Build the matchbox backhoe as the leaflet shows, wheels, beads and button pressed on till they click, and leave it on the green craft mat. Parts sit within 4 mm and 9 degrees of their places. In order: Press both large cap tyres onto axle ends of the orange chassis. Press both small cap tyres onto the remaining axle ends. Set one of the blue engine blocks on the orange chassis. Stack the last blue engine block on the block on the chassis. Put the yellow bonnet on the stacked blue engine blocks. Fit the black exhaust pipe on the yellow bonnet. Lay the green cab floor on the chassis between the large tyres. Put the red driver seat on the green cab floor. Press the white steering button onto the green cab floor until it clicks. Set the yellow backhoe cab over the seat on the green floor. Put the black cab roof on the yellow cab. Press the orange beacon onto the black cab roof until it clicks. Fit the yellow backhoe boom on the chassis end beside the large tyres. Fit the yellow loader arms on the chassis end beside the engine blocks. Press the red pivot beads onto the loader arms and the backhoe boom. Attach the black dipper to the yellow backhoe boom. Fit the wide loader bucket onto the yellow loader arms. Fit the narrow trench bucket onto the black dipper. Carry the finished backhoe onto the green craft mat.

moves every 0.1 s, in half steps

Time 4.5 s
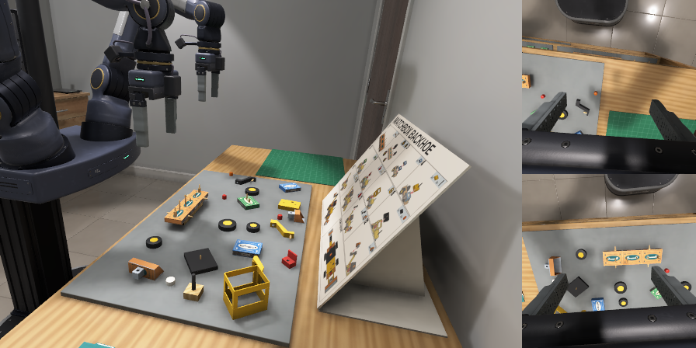C521 R450548401500600500517500599110e378459396 L461539495500600500517500599110e401457539

R497498501 L497498501
B502496499
B507486498
B514473496
B521461494
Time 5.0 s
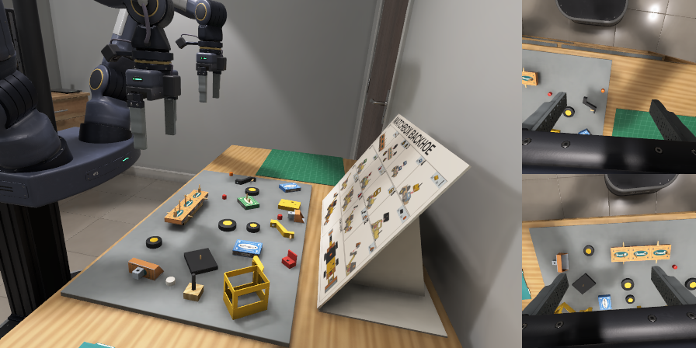C521 R452548392500600500518500598110e379459390 L464539486500600500518500598110e403457533

B525453493
L499500496 B527449493
R497498501 B526449493
B524454493
B520462494
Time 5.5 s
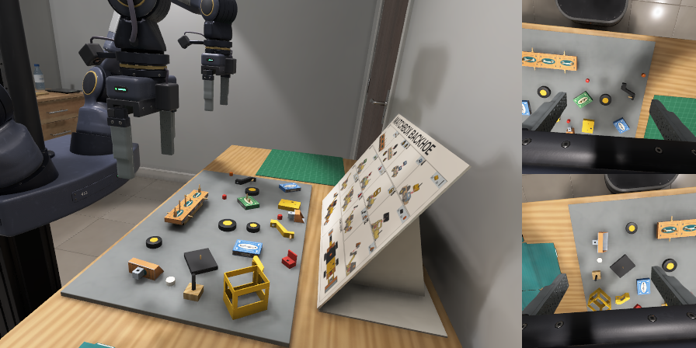C521 R459548359500600500521500598110e386459360 L473539453500600500520500598110e414457503

B514473495
B507486497
hold
hold
hold
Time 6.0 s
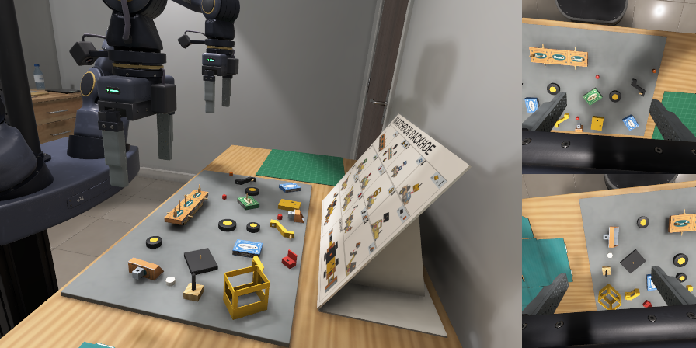C521 R459548354500600500521500598110e387459352 L475539448500600500521500598110e416457495

hold
hold
hold
hold
R497500501 L497500501
R497510501e502512501 L497510501e503512499
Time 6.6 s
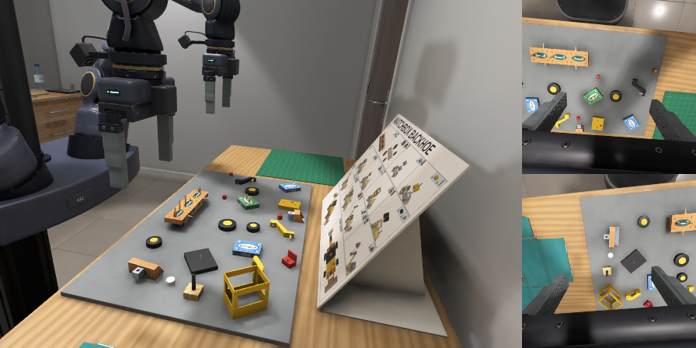C521 R459548354500600500521500598110e387459352 L475539447500600500521500598110e417457494

R498526499e502530501 L497526501e503528499
R499538502e503542499 L499540502e503540499
R499538502e500542500 L500540500e501542498
R497528501e500534500 L498528499e500534500
R498512499e500518500 L496512501
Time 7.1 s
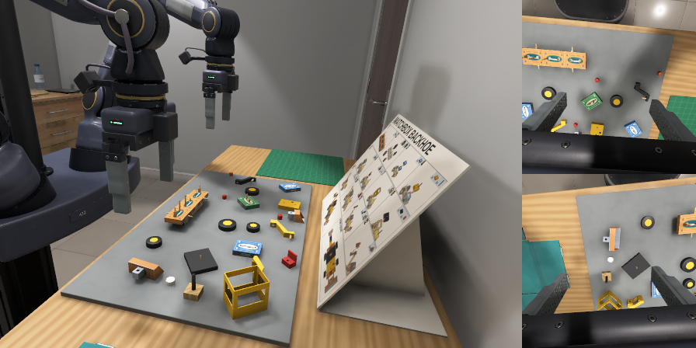C521 R459557354500600500521500598110e387468352 L475548447500600500521500598110e417466494

R498502499
hold
hold
hold
R503506510503504503460
R509512522508510507460
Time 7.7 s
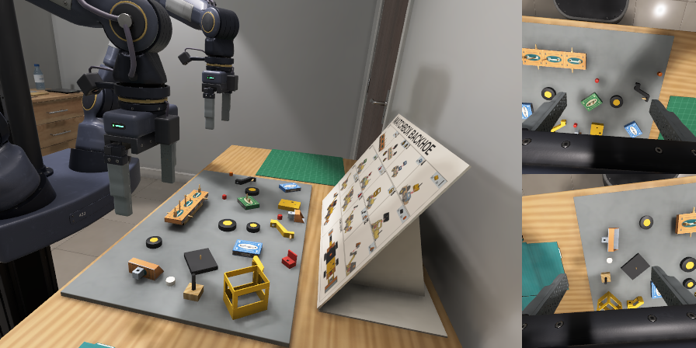C521 R460558354499600501523499597110e388469352 L475548447500600500521500598110e417466494

R520524541513516511460
R528534559520524515500
R537546576526532524460
R544552587528538529471
R545554590527538533500
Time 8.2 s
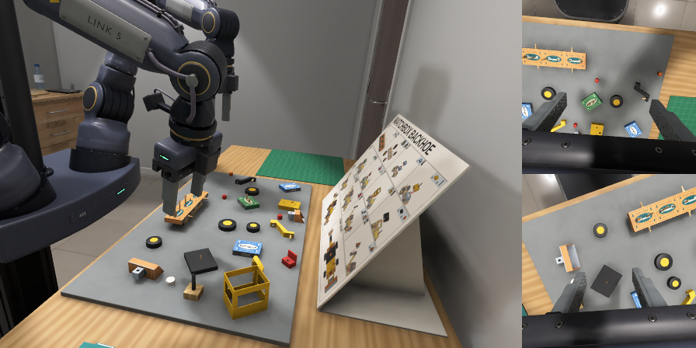C521 R470570374481595526551487585060e408477353 L475548447500600500521500598110e417466494

R546556592527538537500
R546556592525536538500
R545554590522534540500
R540546580518528534500
R534540567515524531500
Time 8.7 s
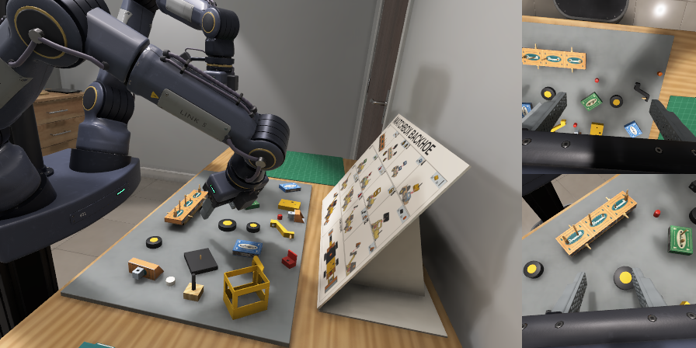C521 R483584397462577552578496563060e434499358 L475548447500600500521500598110e416466494

R522528546512516521500
R512516525506508513500
R504506512502504505500
hold
hold
hold
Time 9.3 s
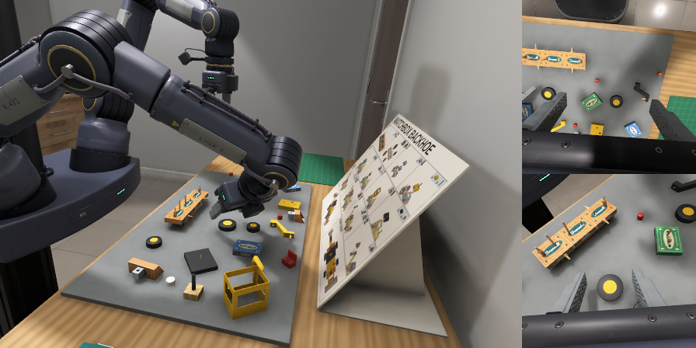C521 R485588402459571558581500558060e441509360 L475548447500600500521500598110e416466494

R498498499
hold
R496496499
hold
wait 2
R497502501
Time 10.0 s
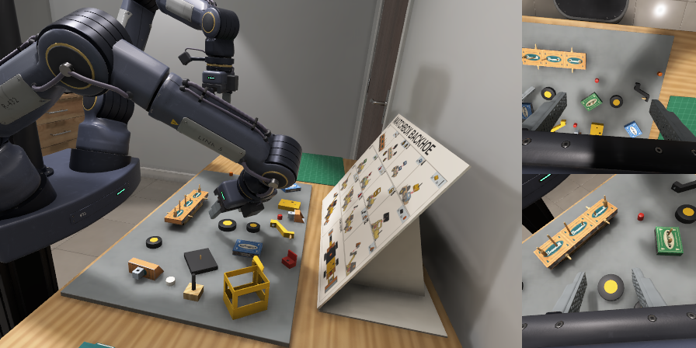C521 R485587402459571558581500558060e440508360 L475548447500600500521500598110e416466494

R497508501
R498514499
R500520500
R500524500
R498524499500502500500
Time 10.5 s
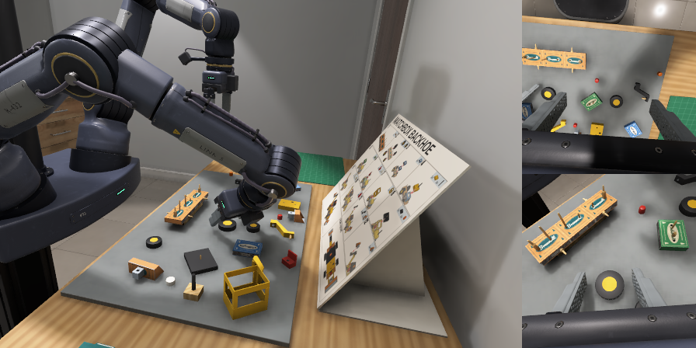C521 R485592402459571558582500558060e442511360 L475548447500600500521500598110e416466494

R498518499
R498510499
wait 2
R498498499500500500460
R498498499500500500460
R499498502500500500460
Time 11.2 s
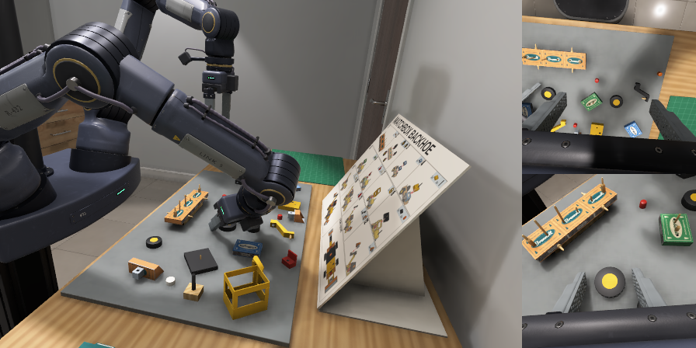C521 R485595402459571558582500557058e442512360 L475548447500600500521500598110e416466494

hold
R497498501501500498460
R498500499501500498461
hold
hold
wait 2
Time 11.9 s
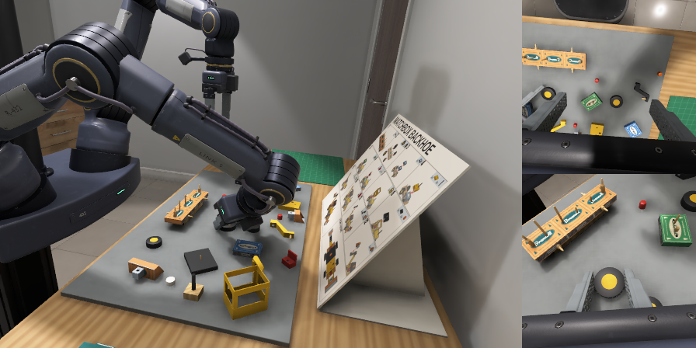C521 R485594402460571558582500557039e442512360 L475548447500600500521500598110e416466494

R498492499 L502504501503506499460
R498482499 L506510502508516496460
R494472498499498497500 L514522503515530495460
R490470492496496494500 L520532503521544495460
R478472478493490485500 L526542505527556495467
